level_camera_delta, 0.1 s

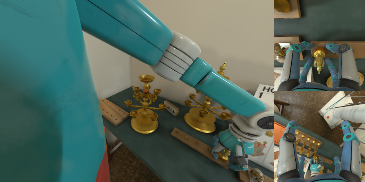R 248 166 -122, 0 100 0, -57 0 82, 126, tips 0 -73 123, 72 0 123, 0 72 123, -72 0 123. L 336 389 193, 0 100 0, -100 0 -6, 48, tips 0 31 123, 30 0 123, 0 -30 123, -31 0 123. Base. Head 60 28. Camera 417, 0 47 88, 100 0 0

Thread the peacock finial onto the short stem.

R500500500500500500500 L500500500500500500490t500495500i496500500m500505500r505500500 B500500500
